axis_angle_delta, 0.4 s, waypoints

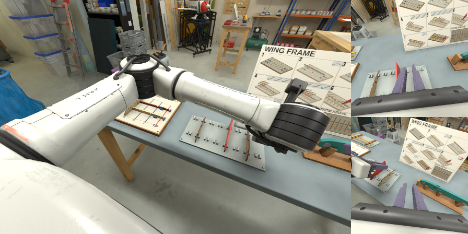R 480 -242 151, 66 33 -67, 45 -89 1, 20. L 539 -41 80, 73 6 -68, 7 -100 0, 18. Base. Head 28 43. Camera 143 39 404, 64 35 -68, 47 -88 0

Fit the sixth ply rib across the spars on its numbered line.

right position: 0.0 0.0 0.0; rotation: 0.69 -0.22 0.69 0.1
left position: 0.0 -1.6 -2.4; rotation: -0.38 0.47 -0.80 0.7
base: 0.0 0.0 0.0
head: -0.1 0.0
